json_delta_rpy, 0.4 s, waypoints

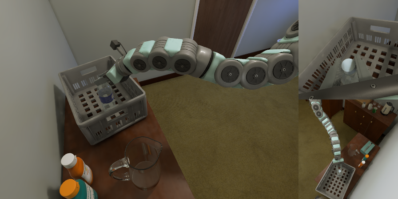R 785 -381 231, 64 -52 -57, -64 -77 0, 30. Camera 744 168 635, -20 -65 -73, -94 34 -4

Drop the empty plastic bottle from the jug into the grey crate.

{"arm": {"position": {"x": 0.0, "y": -0.1, "z": 0.5}, "rotation": {"roll": -0.1, "pitch": -0.1, "yaw": 0.8}, "grip": 0.45}}
